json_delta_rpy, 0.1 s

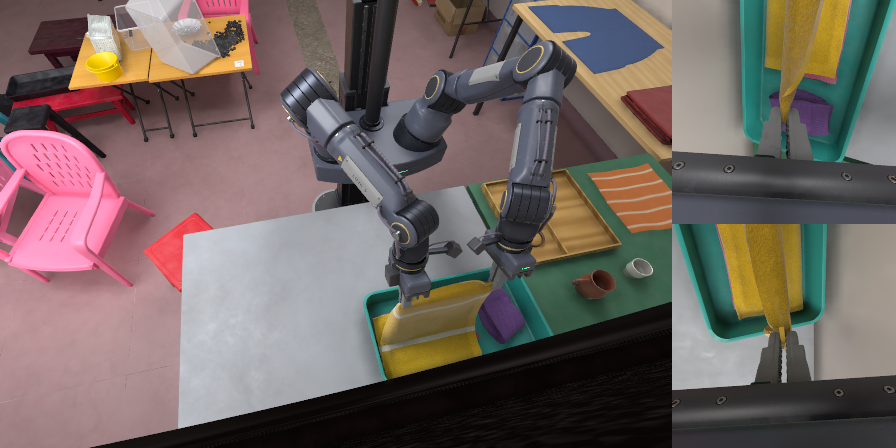R 652 -116 245, 34 1 -94, 94 1 34, 5. L 651 104 239, 34 0 -94, -94 -1 -34, 4. Base. Camera 839 -316 951, -50 11 -86, 20 98 1

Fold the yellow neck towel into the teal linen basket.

{"right": {"position": {"x": -21.6, "y": -0.3, "z": -8.7}, "rotation": {"roll": 0.1, "pitch": 0.8, "yaw": 0.1}, "grip": 0.06}, "left": {"position": {"x": -21.4, "y": -0.6, "z": -9.0}, "rotation": {"roll": 0.2, "pitch": 0.7, "yaw": 0.0}, "grip": 0.06}}
